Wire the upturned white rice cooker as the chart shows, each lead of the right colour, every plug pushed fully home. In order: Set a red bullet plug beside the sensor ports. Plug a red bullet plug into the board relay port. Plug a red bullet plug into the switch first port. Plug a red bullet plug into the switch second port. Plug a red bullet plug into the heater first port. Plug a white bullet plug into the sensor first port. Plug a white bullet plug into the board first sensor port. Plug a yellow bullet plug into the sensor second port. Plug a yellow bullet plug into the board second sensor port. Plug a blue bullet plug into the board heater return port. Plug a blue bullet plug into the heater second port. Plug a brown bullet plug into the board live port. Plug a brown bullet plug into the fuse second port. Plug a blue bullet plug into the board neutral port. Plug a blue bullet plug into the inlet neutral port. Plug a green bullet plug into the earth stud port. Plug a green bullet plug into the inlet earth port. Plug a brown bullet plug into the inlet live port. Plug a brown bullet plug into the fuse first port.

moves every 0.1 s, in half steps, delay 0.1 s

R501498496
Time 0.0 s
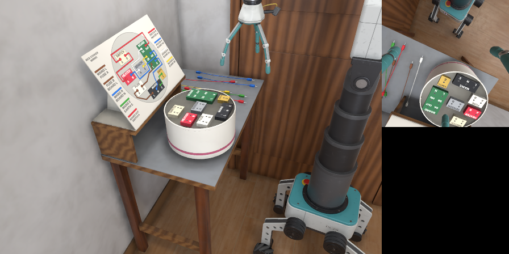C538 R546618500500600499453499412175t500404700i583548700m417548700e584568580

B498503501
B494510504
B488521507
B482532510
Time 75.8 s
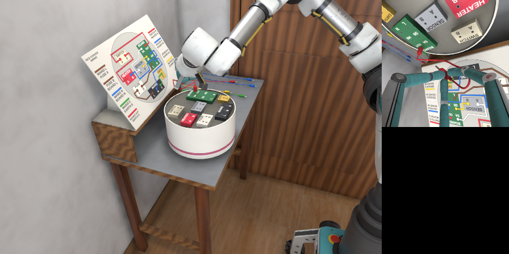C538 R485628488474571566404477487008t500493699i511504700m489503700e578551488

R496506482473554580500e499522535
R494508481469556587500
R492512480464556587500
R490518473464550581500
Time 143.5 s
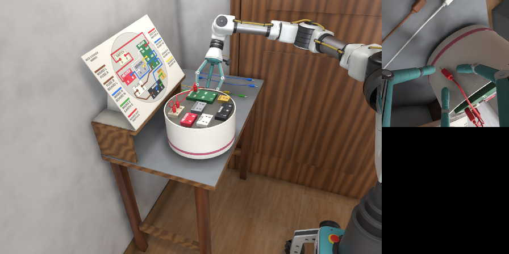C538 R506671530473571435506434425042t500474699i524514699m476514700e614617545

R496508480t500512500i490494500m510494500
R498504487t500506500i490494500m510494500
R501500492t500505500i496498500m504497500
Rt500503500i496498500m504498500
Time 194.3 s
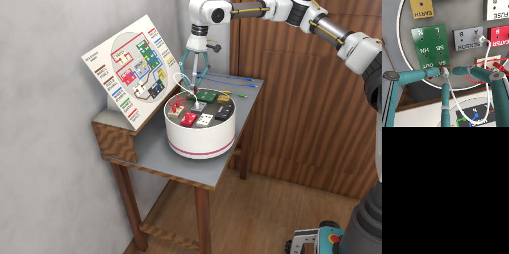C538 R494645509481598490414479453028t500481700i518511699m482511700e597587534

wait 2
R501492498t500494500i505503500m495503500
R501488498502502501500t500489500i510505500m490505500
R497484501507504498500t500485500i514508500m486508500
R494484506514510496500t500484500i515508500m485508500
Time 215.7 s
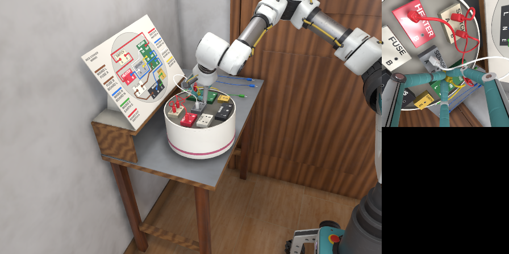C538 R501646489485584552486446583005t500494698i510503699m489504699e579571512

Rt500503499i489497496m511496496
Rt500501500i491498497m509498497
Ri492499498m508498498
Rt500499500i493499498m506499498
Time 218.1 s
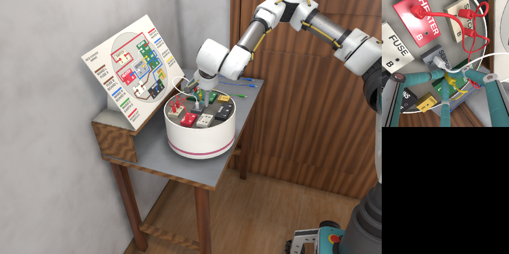C538 R502650489487583553486445582009t500490700i509506700m491505699e578573512

Ri493497498m506499498
hold
hold
Ri492497497
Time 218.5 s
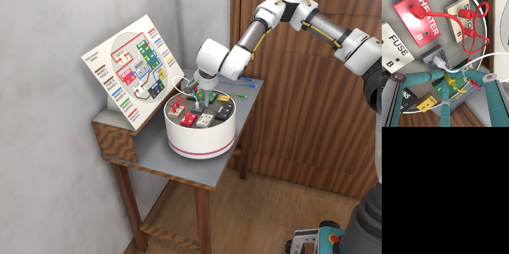C538 R502650489487583553486445582009t500490700i510506700m490505699e578573512

Rm508499498
R501496498i491497497
R501490498m509499498
R501484498
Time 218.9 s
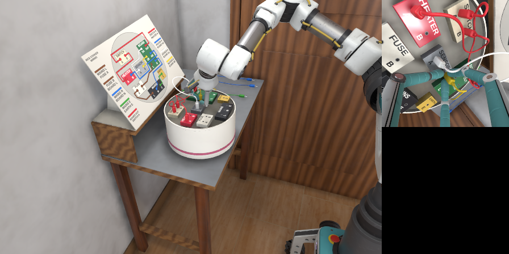C538 R502650489487583553486445582009t500490700i510505700m490505700e578573512

R501482498i490497497
R503484499m510499498
hold
Ri490498497m511499497
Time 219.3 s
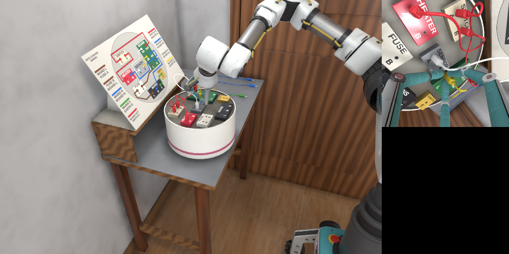C538 R502648489486583553486445582009t500490700i510504700m490505700e579573512

R501496496
Ri489499497m511498496
hold
Rm512498496
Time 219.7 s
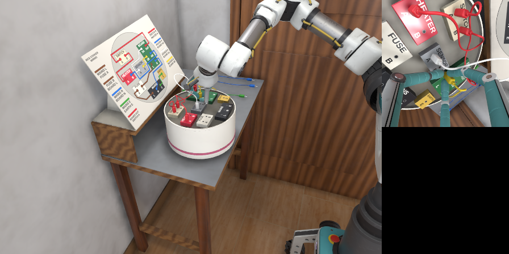C538 R502648489487583553486445582009t500490700i510504700m490505700e579572512

Ri488499496
Rm512499496
Rm512499495
Ri487499496
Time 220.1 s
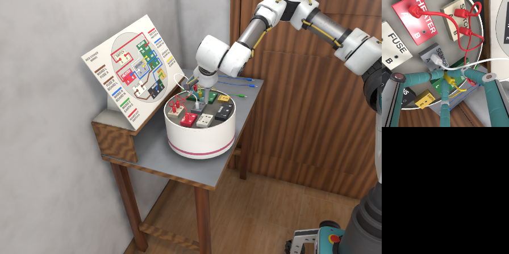C538 R502648489487583553486445582009t500490700i510504700m490505700e579572512

Rm513498495
Ri487500496
hold
Rm514498496
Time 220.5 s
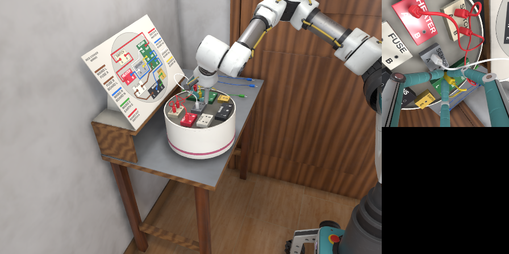C538 R502648489487583553486445582009t500490700i510505700m490505699e579572512

hold
R501498498503500499500i486499496
R499500496503500497500i486499495m515498495
R499502496506500494500
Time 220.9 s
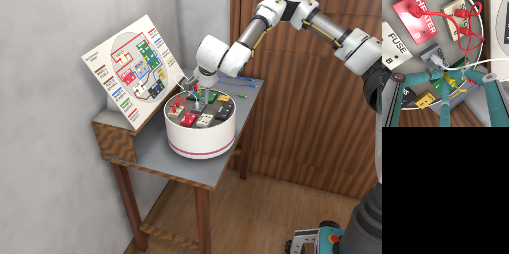C538 R502648489487583554485445582009t500490700i510505700m490505700e579572512

R498504493509500492500
R500504494509500492500m516498495
R500506494
R502508494
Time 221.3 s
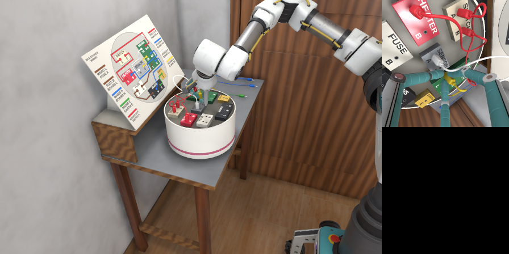C538 R502649489490582557483442580009t500490700i510505700m490505700e576573509

R501510496i485499495m516498495
R499510496m517497495
R499508496
R499508496
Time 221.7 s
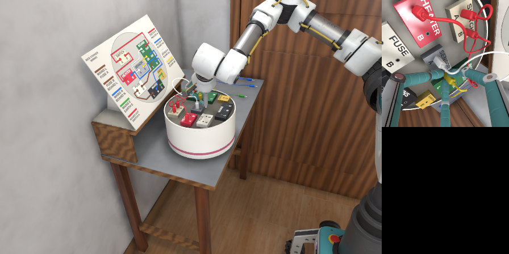C538 R502650489491581558483442579009t500490700i510506700m490505700e575574509

R501508496i484498495
R501508496m517497494
Rm518497494
hold
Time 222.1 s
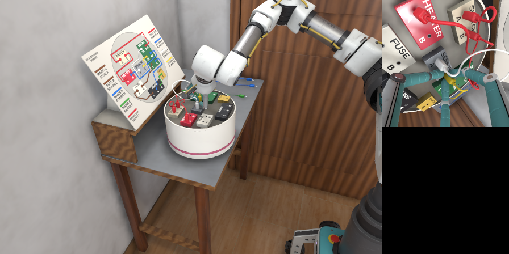C538 R502651489491581558483442579009t500490700i510506700m490506700e574574508

Ri483497495m518496494
hold
hold
hold
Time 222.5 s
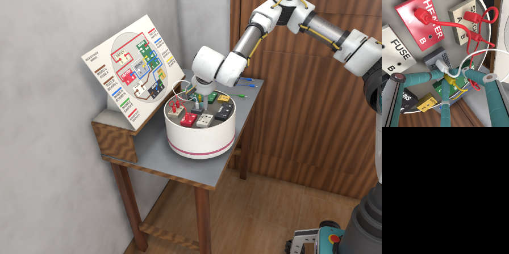C538 R502652489491581558483442579009t500490700i510506700m490506700e574574508

Ri482497494
Ri482496494
R500500500m519495493
R499502502e499502502
R499508502i481496493e500502500
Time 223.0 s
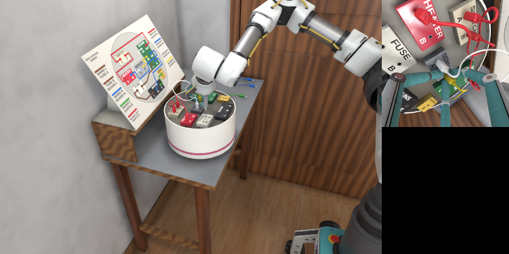C538 R502652489491581558483442579009t500490700i510506700m490506700e574575508

R500512500
R501516498
R501518498m520495493
R501518498
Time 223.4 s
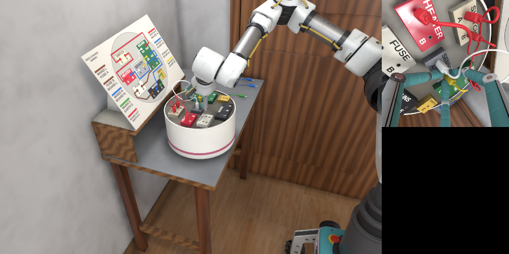C538 R501653489490581558483441579009t500490700i509506699m490506700e574574508

R500518500
Ri481495493
Ri481494493m521494492
Rt500495501
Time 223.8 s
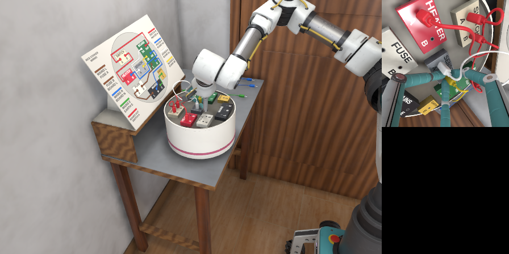C538 R501654488490581558483441579007t500494698i509506699m490506700e574575508

Rt500494502
Rt500493502m522493492
R500510500t500489503i484495494m520495493
R500504500t500482502i489498494m514498493
R499498497t500479503i491500495m512499494
R499496496t500477503i492501495m511500494
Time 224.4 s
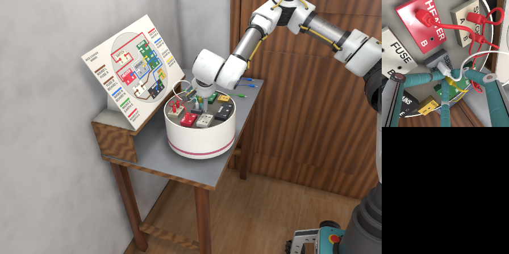C538 R501654489490581558483441579007t500493697i509506699m490506699e574575508

R500494494500498500500t500477505i494502497m510501496
R501488492t500476505i495502497m509502496
R501482492t500477505i496503498m508503497
R501472492t500479505i497503499m507503498
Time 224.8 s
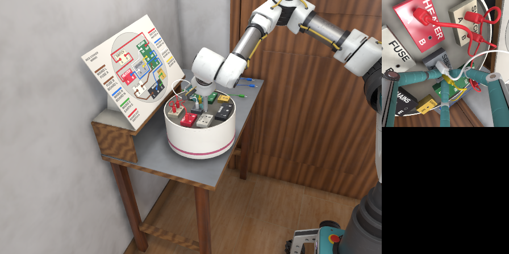C538 R501653489490581558483441579012t500486697i510506697m489505697e574574508

R503466492t500483504i498502500m506503498
R504470495t500488503i499501501m505503499
Rt500497502i506500503m500502501
Rt500511499i507500503m497501502
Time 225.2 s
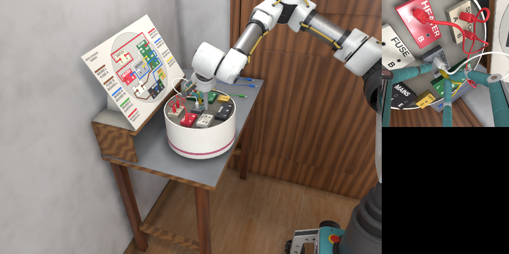C538 R501649488490581558482441579027t500464702i509510697m494509696e575573508

Rt500515497m494501502
Rt500513497i503500500m492500502
Ri502500500m493499502
R500484494i501500500
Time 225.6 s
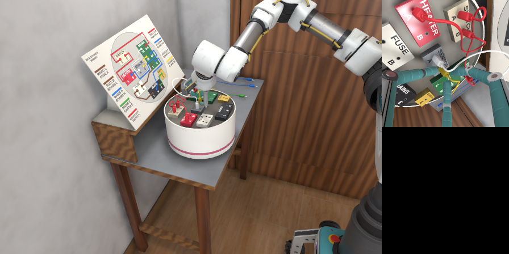C538 R501648488490581558482441579024t500479700i515510699m488510698e575572508

R499460485e505466479
R501424479499494497500e518440472
R507386479494484492500e534428480
R519372500486464485500
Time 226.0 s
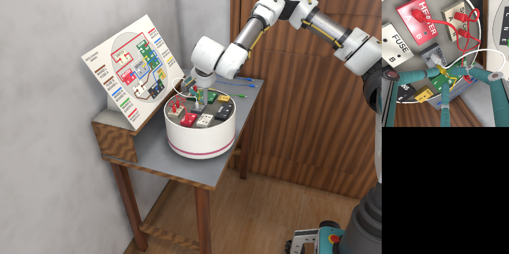C538 R501643487490581558482441579025t500481700i516510699m484509700e576567505

R537382540477442475500
R553416581472422470500
R567458609470410471500
R573492615470404475500e633566638
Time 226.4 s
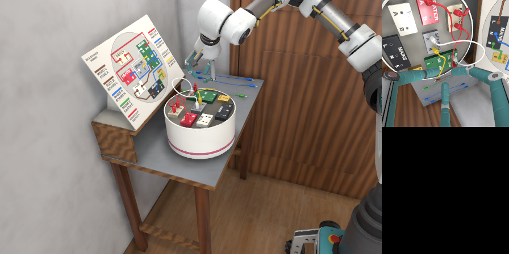C538 R506624490485588545454454576025t500481700i516510699m484509700e589561514

R574514613473400480500e639576625
R569520608475398487500t500495500i504502500m496503500
R563520601477396492500t500490500i509505500m491506500
R559522600477396499500t500485500i513508500m487508500
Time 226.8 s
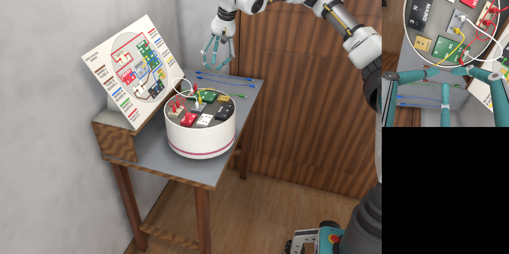C538 R516624506479595523418470549025t500481700i516510699m484509700e612572535

R557526601479396506500t500484500i515509500m485508500
R553538598479398512500t500484500i515509500m485508500
R548556588481398519500t500485500i514508500m486508500e590580533
R538582570481398525500i509505500e575574523
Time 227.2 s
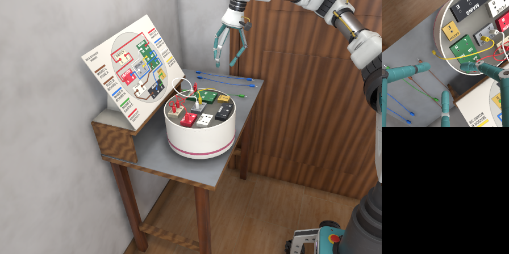C538 R526630524473596491404473492068t500459700i535520700m465520700e630587546

R523608546483400532500e559568518
R511632525483404539500
R502650511484412541500
R500654506487428538500
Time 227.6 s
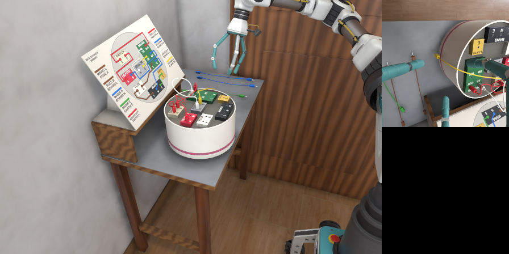C538 R530646532471589464429455446088t500450700i543525700m457525700e641598549

R501644504493454527500
R501618503497476516500e499532502
R504588499e496518501
R503558497
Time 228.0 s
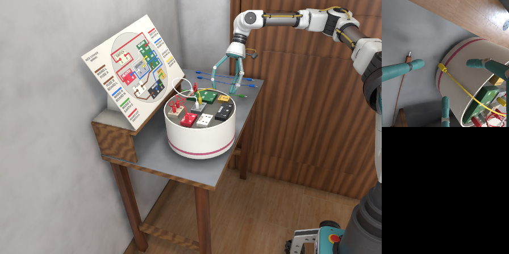C538 R529670532470581449458441431088t500450700i543525700m456525700e642607550

R503532497
hold
hold
hold
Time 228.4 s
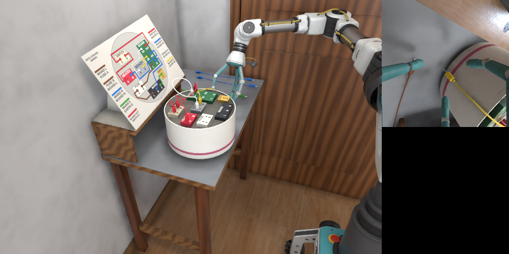C538 R530678532470581449459441430088t500450700i543525700m456525700e642608550

hold
R492500491501502498500t500505500i496497500m504497500
R481504481501502496500t500510500i491495500m509495500
R468510468500504494500t500512500i490494500m510494500
R462514458501506492500t500512500i490494500m511494500
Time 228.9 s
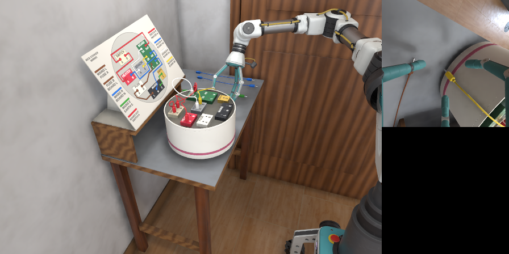C538 R529678532470581449459441430078t500455700i539523700m461523700e641608550

R466518457t500512500i490494500m511494500
R471518461501504496500t500513500i489494500m511494500
R482516471t500513500i489494500m511494500
R491512478t500513500i489494500m511494500
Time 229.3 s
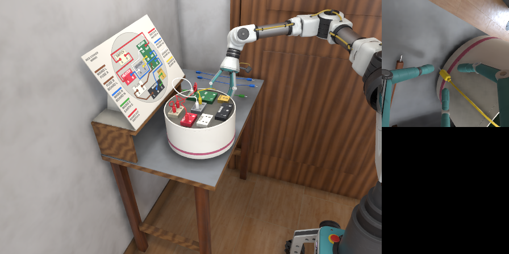C538 R523681525472582450454443431046t500472700i526515700m475515700e635608550

R495506484t500513500i489494500m511494500
R496502486t500506500i490494500m510494500
Rt500505500i495497500m505497500
Rt500503499i499499499m502499499
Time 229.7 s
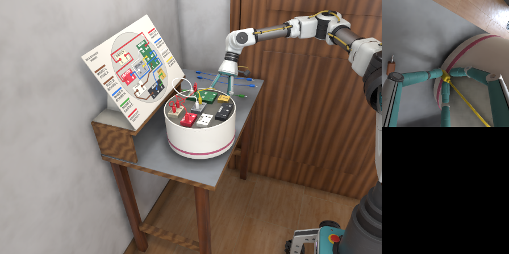C538 R521683522472582451454443432014t500487700i512507700m488507700e633609549

Rt500509497i491495496m509495496
R503496499t500513495i484491493m516491493
Rt500515494i479489491m520488491
Rt500511496i479491491m521490491
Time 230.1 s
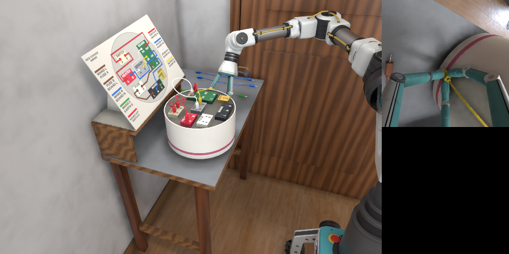C538 R521683522472582451454443432006t500494698i510504699m490504699e633609549

R501494498t500508497m521492491
R501488498i480493492
R502474501m521493491
R504458501t500507497i480494492
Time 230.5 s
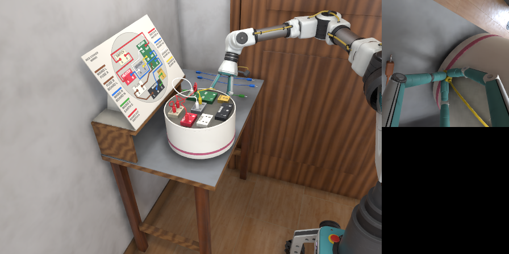C538 R521683522472582450454443432004t500495697i510504698m491504699e633609549

R506442502e500482500
R506438502
R504452501i478494491m522493491
R503470499i477494491m523494491
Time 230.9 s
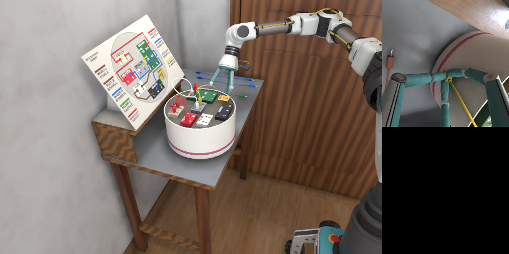C538 R521675523472582451454443432004t500495697i510504698m491504699e634606550

hold
Ri478495491
Rt500507498m522494491
Rm522495491
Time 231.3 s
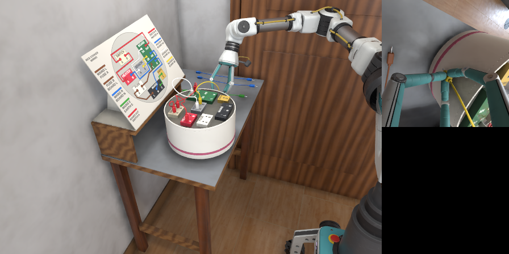C538 R522672523472582451454443432004t500496697i510504698m491504699e634605549

R503484499t500505498i479496492m521495491
R502458501t500504499m521496492
R499420502i480496493m520496492
R497384501503502499500t500503499i480497493e493466496
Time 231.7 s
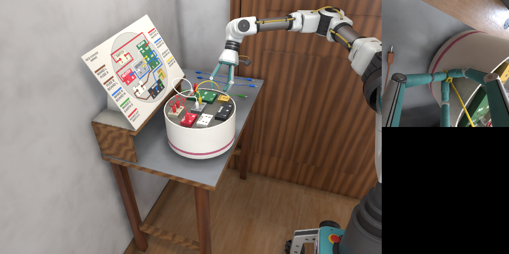C538 R522671523472582450454443432004t500496697i510505698m491505699e634605549

R496360494506510496500
R493348483510520491500t500502499i481497493m519497493
R486350468515532488500t500501500i481497493
R475354456520542486500m520497493e460430480
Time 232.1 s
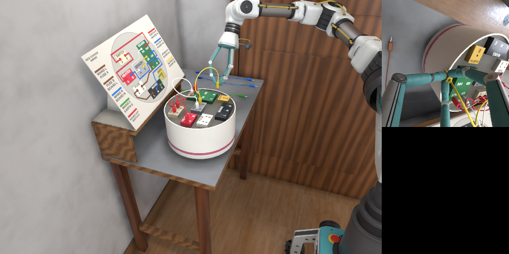C538 R521650523471584454450446433005t500496697i510505699m490505699e633599549

R457370441522546486500e444422473
R437394424521548488500e422418463
R422446417520544492500i482498493m519498493
R418508418515536492500t500501500i483498494m518498494
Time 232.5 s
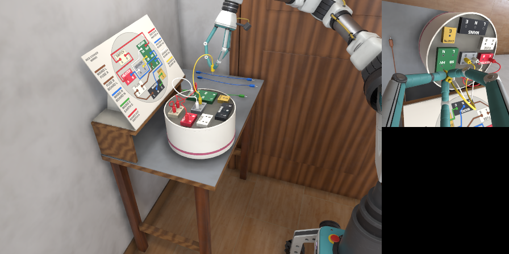C538 R516630518469590469433456440005t500495698i510505699m490505699e625586545

R434558438509524497500t500500499m517498494
R463586464t500499500i483498494
R487588489502506501500i484498494m516498494e497532508
R502570501t500508497i485492494m515491494e507526511
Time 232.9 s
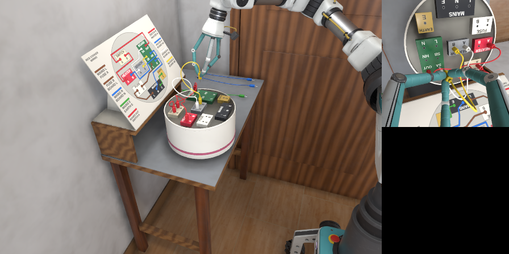C538 R503634506469593483420464452006t500495697i510506699m491505699e613583540

R504546501m515491493
Ri484492494m516492493
hold
R501500496m517494493
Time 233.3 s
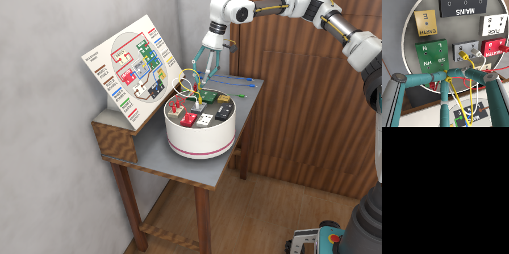C538 R503644507468593483420464453004t500496697i510504698m490504698e614586542

hold
Ri484494493
hold
R501500496
